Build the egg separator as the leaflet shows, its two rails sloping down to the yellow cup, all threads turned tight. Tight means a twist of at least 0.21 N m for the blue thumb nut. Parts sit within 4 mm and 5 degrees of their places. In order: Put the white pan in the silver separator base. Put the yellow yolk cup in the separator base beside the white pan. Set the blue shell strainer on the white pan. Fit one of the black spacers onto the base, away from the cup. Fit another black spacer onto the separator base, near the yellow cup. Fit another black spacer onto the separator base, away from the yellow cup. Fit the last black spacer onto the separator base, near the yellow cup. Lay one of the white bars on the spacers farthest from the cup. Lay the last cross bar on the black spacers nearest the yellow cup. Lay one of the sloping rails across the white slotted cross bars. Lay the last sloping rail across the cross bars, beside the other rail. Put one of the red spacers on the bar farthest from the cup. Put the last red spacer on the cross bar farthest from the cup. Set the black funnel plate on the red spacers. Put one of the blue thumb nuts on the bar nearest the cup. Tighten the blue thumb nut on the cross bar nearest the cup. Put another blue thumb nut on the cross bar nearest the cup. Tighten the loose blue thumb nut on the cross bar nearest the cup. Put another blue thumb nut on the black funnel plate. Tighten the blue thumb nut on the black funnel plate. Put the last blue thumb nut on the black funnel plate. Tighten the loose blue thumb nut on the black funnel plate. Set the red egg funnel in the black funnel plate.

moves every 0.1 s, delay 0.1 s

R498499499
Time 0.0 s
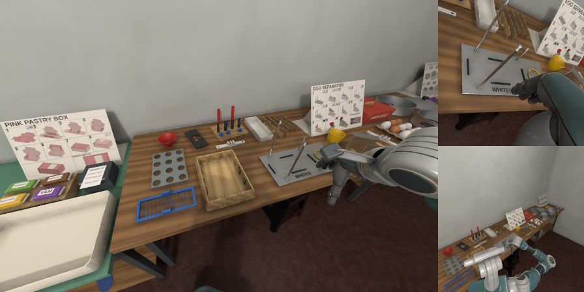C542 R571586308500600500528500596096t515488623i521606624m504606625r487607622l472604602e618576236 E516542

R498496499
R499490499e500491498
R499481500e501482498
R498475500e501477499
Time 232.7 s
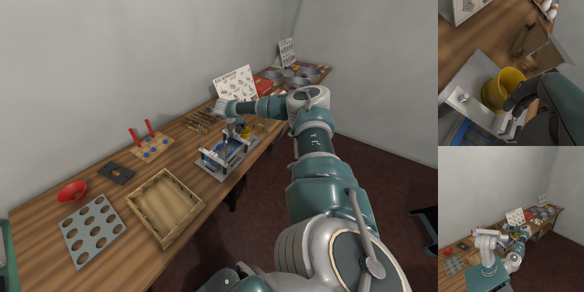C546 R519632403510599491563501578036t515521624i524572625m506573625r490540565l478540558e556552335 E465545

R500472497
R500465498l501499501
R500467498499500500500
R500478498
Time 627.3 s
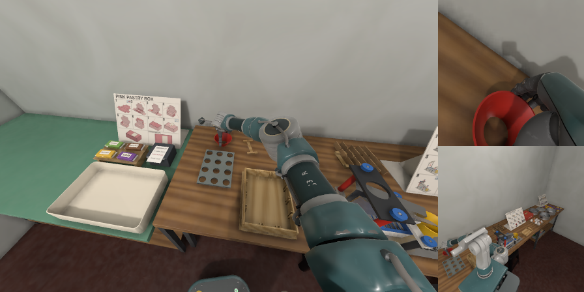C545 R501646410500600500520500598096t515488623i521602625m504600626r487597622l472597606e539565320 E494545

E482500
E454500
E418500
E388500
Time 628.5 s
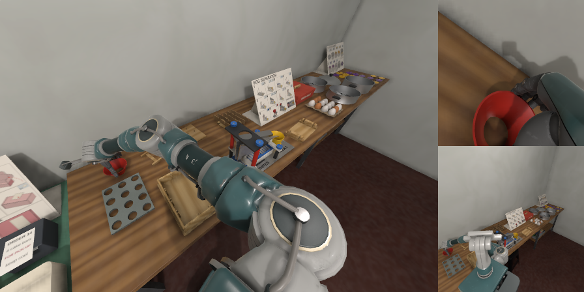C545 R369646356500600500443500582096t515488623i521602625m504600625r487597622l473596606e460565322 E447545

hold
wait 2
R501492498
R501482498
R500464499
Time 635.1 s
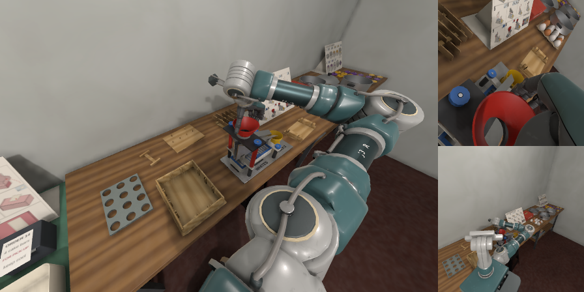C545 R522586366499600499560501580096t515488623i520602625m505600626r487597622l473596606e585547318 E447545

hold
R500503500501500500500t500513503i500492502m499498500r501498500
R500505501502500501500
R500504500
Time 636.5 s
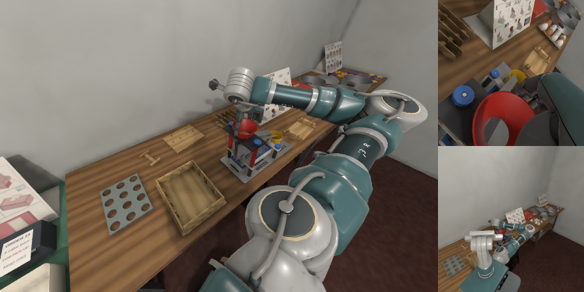C545 R522590367498600501560501580096t515488623i521602625m504600626r488597622l473596606e586547317 E447545

R500506498501500500500
R500506499
hold
hold
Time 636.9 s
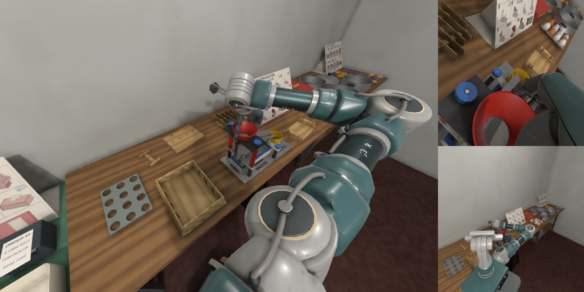C545 R522593367497600502560500580096t515488623i521602625m504600626r488597622l473596606e586546316 E447545

Rt500510502i500493501
Rt500504501i500497501m500499500r500499500
Rt500499500i500501500m500501500r500501500
Ri500502500m500502500r500502500l500501499
Rt500499499i500502500m500503500r500503500l500502499
R499500499t500498498m500503500r500503500l500503499
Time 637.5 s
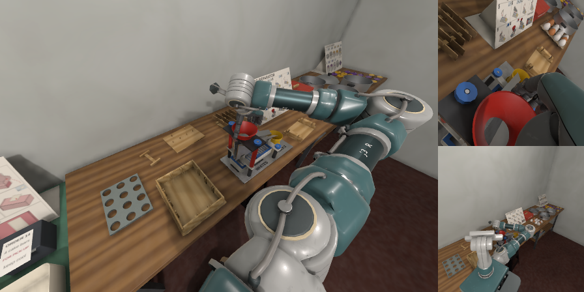C545 R522593367497600502560500580096t515486622i521604625m504601626r488597622l473596607e586546316 E447545

Rt500495496i500504498m500506498r500506500l500505498
Rt500494496i500508495m500508497r500511498l500508495
Rt500497498i500509495m500507497r500511497
Rt502500501i500504498l500506496
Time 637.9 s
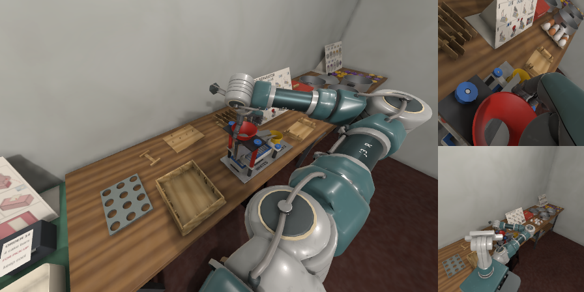C545 R522593367497600502560500580096t515482619i521608623m504607624r487605621l473602604e586546316 E447545

Rt502502502l499504497
Rt499502502i500498501
hold
Rl500501500
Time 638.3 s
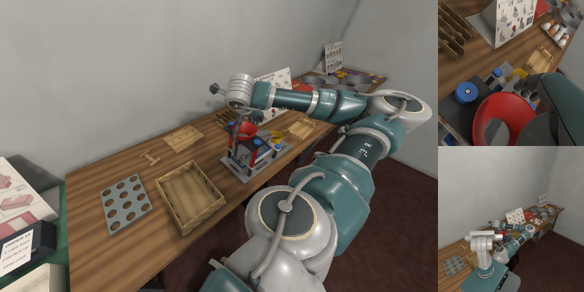C545 R522593367497600502560500580096t516482620i521612621m504611623r487612619l472608599e586546316 E447545

hold
R500498499
R500494499
R500476498
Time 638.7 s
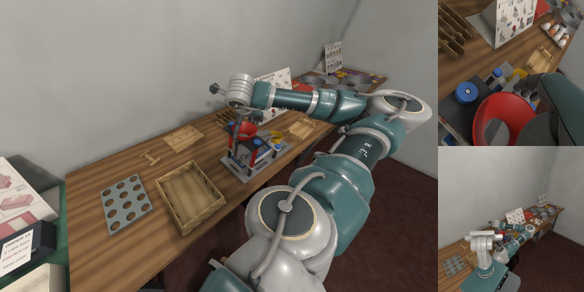C545 R522593367497600502560500580096t515483621i521611621m504611623r487612619l472610599e586546316 E447545

R499459498
R499464498e498496502
hold
hold
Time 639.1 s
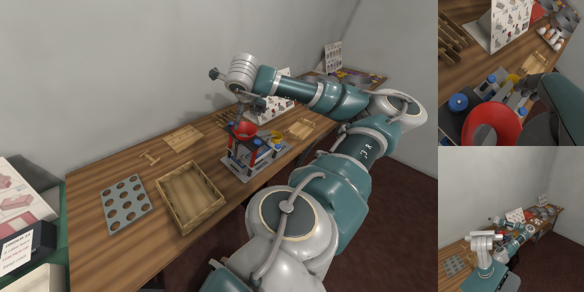C545 R522581367497600502560500580096t515483621i521611621m504611623r487612619l472609599e585546317 E447545

hold
hold
R513483497500504500500e507489489
R527467495500508501500e512473476
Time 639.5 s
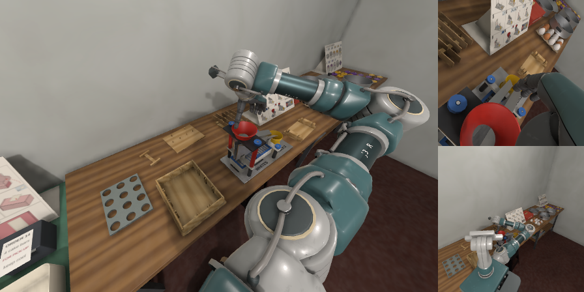C545 R522581367497600502560500580096t515483621i521611621m504611623r487612619l472609599e585546317 E447545

R536457493500510501500e515462466
R536457492500510500500e511458464
R535458494500510500500e507454461
R532461495500509500500e502454460
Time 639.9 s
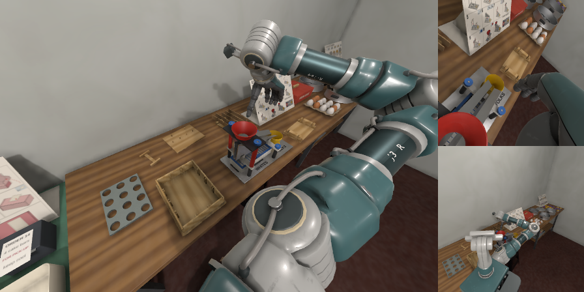C545 R534566365497600502569501572096t515483621i521611621m504611623r487612619l472609599e590533306 E447545

R520474496500506500500e500469472
R507489497
R500499500
hold
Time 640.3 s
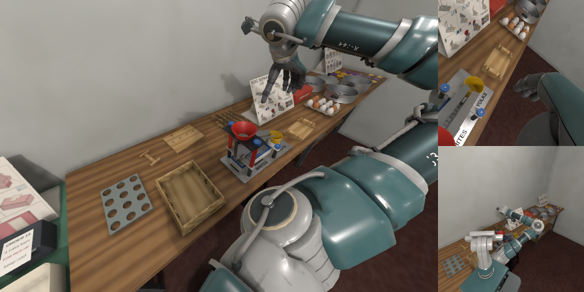C545 R543555364497600502575501566096t515483621i521611621m504611623r487612619l472609599e590520295 E447545

hold
hold
hold
hold
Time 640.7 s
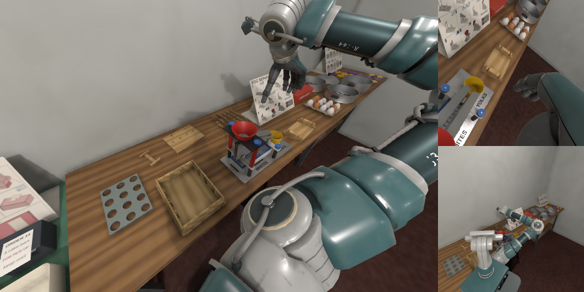C545 R543556364497600502575501566096t515483621i521611621m504611623r487612619l472609599e590520295 E447545

R498500499
hold
hold
R499499499
hold
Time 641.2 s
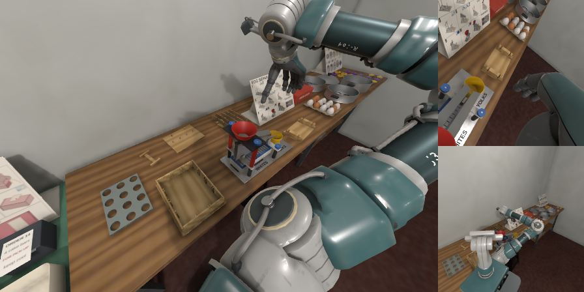C545 R543556364497600502575501566096t515483621i521611621m504611623r487612619l472609599e590520295 E447545

hold
hold
hold
hold
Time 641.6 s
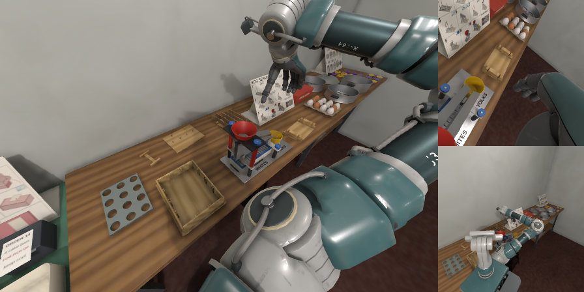C545 R543556364497600502575501566096t515483621i521611621m504611623r487612619l472609599e590520295 E447545

hold
hold
hold
hold
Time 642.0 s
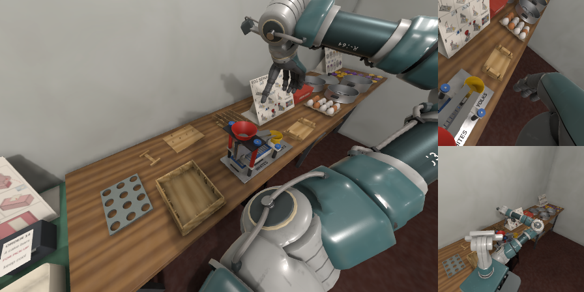C545 R543556364497600502575501566096t515483621i521611621m504611623r487612619l472609599e590520295 E447545

done
